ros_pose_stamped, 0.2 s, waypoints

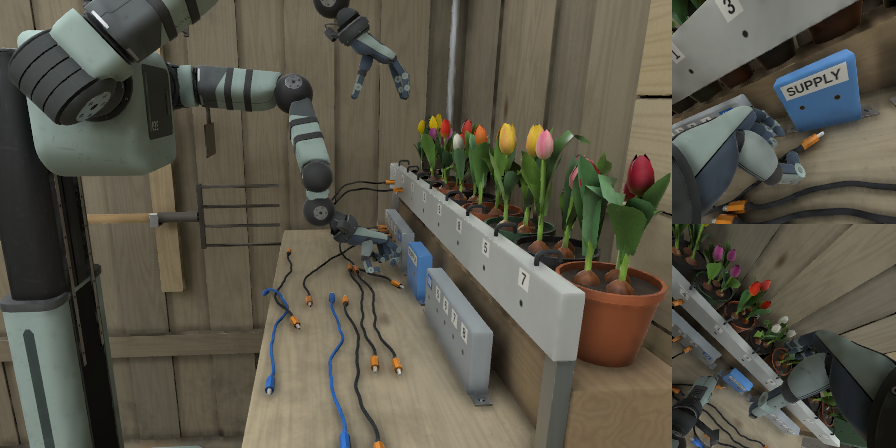R 549 81 1210, 0 0 -100, 100 0 0, 81, tips 13 -10 103, 18 89 104, 3 90 105, -11 90 102. L 570 68 832, 33 -29 -90, -87 -45 -18, 17, tips 14 -19 91, 14 -60 91, 6 -37 62, -8 -34 56. Base. Camera 405 -891 1198, 5 96 -26, 100 -6 -1
right_pose: {position: {x: 0.5493, y: 0.0811, z: 1.2096}, orientation: {x: 0.707, y: 0.707, z: -0.001, w: 0.000}}
right_gripper: {position: 0.0806}
right_thumb: {thumb_x: 0.0125, thumb_y: -0.0103, thumb_z: 0.1033}
right_index: {index_x: 0.0178, index_y: 0.0890, index_z: 0.1043}
right_middle: {middle_x: 0.0033, middle_y: 0.0896, middle_z: 0.1053}
right_ring: {ring_x: -0.0106, ring_y: 0.0899, ring_z: 0.1022}
left_pose: {position: {x: 0.5702, y: 0.0683, z: 0.8321}, orientation: {x: 0.823, y: -0.522, z: 0.223, w: 0.034}}
left_gripper: {position: 0.0166}
left_thumb: {thumb_x: 0.0141, thumb_y: -0.0189, thumb_z: 0.0907}
left_index: {index_x: 0.0143, index_y: -0.0596, index_z: 0.0915}
left_middle: {middle_x: 0.0055, middle_y: -0.0365, middle_z: 0.0620}
left_ring: {ring_x: -0.0084, ring_y: -0.0336, ring_z: 0.0555}
base: {forward: 0.0000, left: 0.0000, turn_left: 0.000}

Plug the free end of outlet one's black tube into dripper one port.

right_pose: {position: {x: 0.5495, y: 0.0810, z: 1.2094}, orientation: {x: 0.707, y: 0.707, z: -0.002, w: 0.000}}
left_pose: {position: {x: 0.5750, y: 0.0638, z: 0.8272}, orientation: {x: 0.827, y: -0.515, z: 0.223, w: 0.033}}
left_gripper: {position: 0.0167}
left_thumb: {thumb_x: 0.0141, thumb_y: -0.0187, thumb_z: 0.0907}
left_index: {index_x: 0.0143, index_y: -0.0597, index_z: 0.0914}
left_middle: {middle_x: 0.0055, middle_y: -0.0366, middle_z: 0.0621}
left_ring: {ring_x: -0.0084, ring_y: -0.0336, ring_z: 0.0556}
